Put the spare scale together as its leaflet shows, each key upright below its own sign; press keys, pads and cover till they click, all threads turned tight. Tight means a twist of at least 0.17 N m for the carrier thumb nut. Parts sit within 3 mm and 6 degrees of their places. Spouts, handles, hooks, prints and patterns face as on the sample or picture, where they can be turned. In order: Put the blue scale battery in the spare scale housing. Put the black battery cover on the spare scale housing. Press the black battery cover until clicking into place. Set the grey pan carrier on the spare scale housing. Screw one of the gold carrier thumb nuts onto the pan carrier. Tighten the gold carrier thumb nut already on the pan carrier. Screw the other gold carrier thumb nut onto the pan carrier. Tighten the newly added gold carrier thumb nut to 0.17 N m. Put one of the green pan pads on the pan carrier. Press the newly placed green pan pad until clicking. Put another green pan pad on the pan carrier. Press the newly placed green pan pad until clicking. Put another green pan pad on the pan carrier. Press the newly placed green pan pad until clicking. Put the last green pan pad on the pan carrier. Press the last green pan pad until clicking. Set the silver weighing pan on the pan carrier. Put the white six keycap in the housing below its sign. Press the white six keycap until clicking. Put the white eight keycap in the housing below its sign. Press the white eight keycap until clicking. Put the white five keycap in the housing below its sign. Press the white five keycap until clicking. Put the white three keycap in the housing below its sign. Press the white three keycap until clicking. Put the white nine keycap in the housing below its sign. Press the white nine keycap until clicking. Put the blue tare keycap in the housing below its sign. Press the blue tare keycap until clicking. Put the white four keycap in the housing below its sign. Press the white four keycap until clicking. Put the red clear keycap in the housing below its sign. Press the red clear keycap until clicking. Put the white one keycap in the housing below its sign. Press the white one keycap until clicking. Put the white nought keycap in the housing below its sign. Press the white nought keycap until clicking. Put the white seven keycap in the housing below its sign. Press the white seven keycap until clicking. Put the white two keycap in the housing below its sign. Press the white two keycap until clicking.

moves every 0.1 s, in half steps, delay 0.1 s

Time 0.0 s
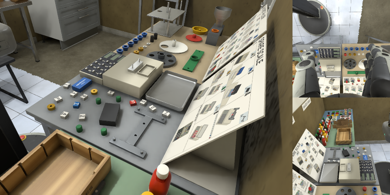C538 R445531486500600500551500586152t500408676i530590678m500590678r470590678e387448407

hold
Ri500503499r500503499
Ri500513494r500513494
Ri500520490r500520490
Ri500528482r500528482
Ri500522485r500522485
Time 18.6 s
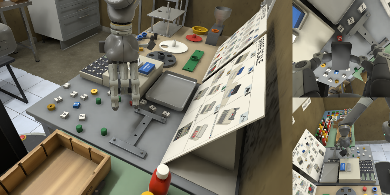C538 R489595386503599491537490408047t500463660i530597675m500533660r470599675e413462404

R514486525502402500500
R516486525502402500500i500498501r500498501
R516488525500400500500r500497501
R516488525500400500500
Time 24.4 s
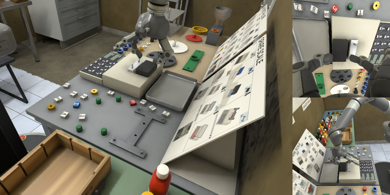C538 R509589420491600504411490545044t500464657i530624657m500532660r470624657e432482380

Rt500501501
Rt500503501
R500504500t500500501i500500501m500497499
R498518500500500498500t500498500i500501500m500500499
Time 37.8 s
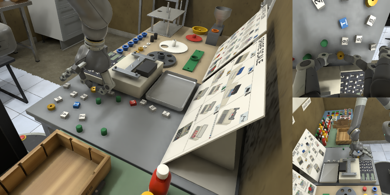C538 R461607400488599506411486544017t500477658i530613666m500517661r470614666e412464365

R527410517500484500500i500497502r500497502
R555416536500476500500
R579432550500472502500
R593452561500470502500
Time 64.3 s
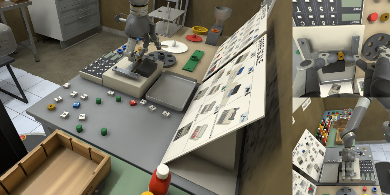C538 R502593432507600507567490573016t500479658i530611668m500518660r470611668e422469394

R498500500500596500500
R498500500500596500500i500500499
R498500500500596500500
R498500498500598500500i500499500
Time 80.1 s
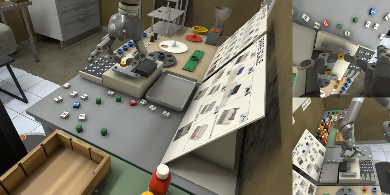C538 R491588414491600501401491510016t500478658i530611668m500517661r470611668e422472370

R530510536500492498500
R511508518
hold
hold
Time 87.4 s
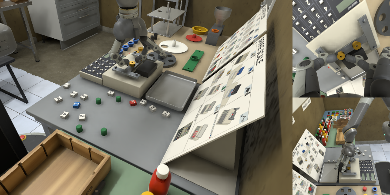C538 R495593419508600506580490559023t500476658i530622659m500522660r470625657e416464389

R500500500500402500500
R500500498500404500500
R500500500500404502500
R500500500500402502500
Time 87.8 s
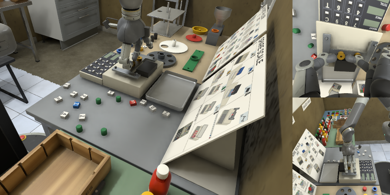C538 R495593419502600509517491598023t500476658i530622659m500522660r470625657e420468381

R500500500500402500500
R500500500500402500500
R500500500500400500500
R502500500500398500500
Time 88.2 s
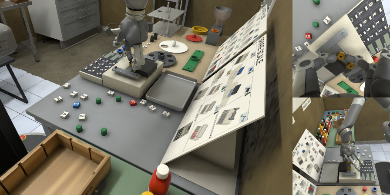C538 R495592419495600508445491583023t500476658i530622659m500522660r470625657e424473375

R498500502500396502500t500505500i500502498m500495500e520528477
R498500502500396502500e527546450
R500502500500412500500t500501500m500495500e524552441
R500500500502452500500t500499500m500495500
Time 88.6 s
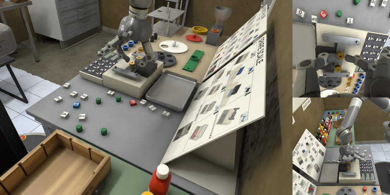C538 R495592419491600502402490520017t500478658i530622660m500518660r470625657e429482366

Rt500499500m500499500
R500500502t500502499i500502498m500497498r500497502
Ri500499501r500495505
Rt500503499i500498502m500496498r500493506
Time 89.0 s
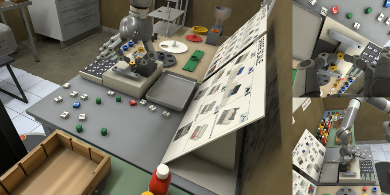C538 R495592419490600501401490507016t500477658i530621660m500517660r470623658e429483365

R500500500498504500500i500497502r500492506
R500500500498536500500
R498502500500576500500i500498501r500495503e486470524
R498500500500596500500i500495503r500496503e475450550
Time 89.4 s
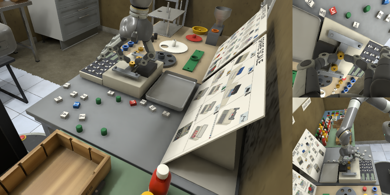C538 R495593419491600502404490526016t500478658i530617663m500517660r470614665e428480368

R500500500500600500500i500494504e476456547
R500500498500602500500
R498500498500602500500
R498500498500600500500
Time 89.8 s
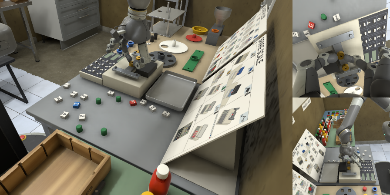C538 R495593419495600508450490586016t500478658i530612667m500517661r470611667e423472375

R498500498500600500500
R498500498500598500500
R498500500500596500500
R498500500500596500500
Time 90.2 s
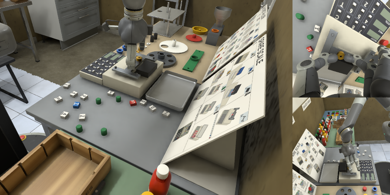C538 R495593419502600509523490597016t500478658i530611667m500517661r470611668e419467381

R498500500500596500500
R498500500500596500500
R498500500500598500500
R498500500498596500500i500499501r500499500
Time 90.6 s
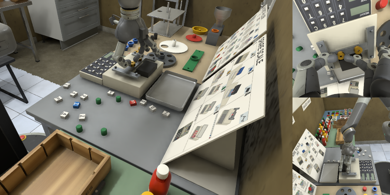C538 R495593419508600506583490555016t500478658i530611667m500517661r470611668e416463391

R498500500498596500500
R498500500500598500500
R498500500500600500500
R498500500500602500500
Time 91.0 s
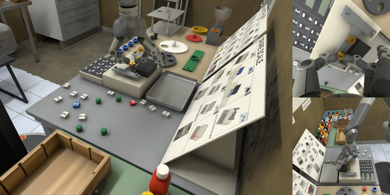C538 R495593419509600499598491484016t500478658i530611668m500517661r470610668e414463401

R498500500500606500500
R500500500498608500500
R500500500498610500500
R500502500500610500500
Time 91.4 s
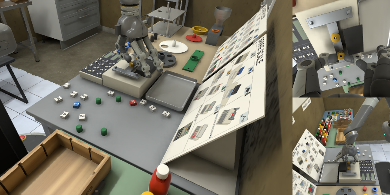C538 R495593419505600492555490417015t500478658i530611668m500517661r470610668e414465412

R500502500500610500500
R500500500500610500500
R500500500500610500500
R500502500500612500500
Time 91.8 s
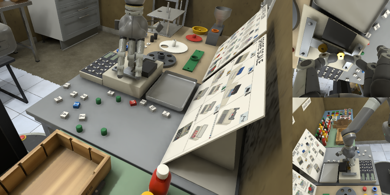C538 R495593419498600491474491404015t500478658i530611668m500517661r470610668e415469419

R500502500498612500500
R500500500498610500500
R500500498500610500500m500496498
R500502498500610500500t500501500m500498499
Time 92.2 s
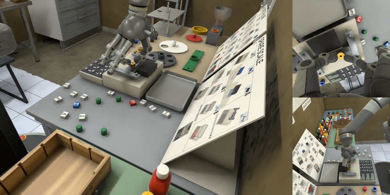C538 R495593419492600496410491458015t500478658i530611668m500517661r470610668e416473426

R500502498500610500500t500499500m500501500
R500500498500576500500t500498500m500502500
R500500500500530500500t500496500m500503500
Rm500503500
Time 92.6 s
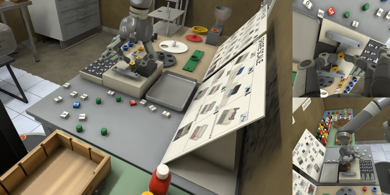C538 R495593419491600502403491522018t500477658i530610668m500518661r470610668e416475429

Rt500499500i500506496m500504500r500506496
Ri500510493r500510493
R498500498500466500500i500511492m500501499r500510493
R498500498500418500500i500508493r500508494
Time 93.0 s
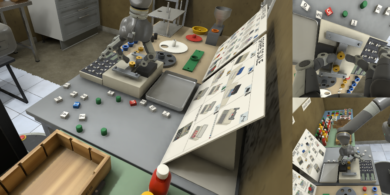C538 R495593419491600502402491519023t500475658i530618663m500522661r470617663e416475429

R500500500500392500500i500505496r500506495
R500500500500388500500i500503497
R500498502500388500500i500505496
R500498500500388500500
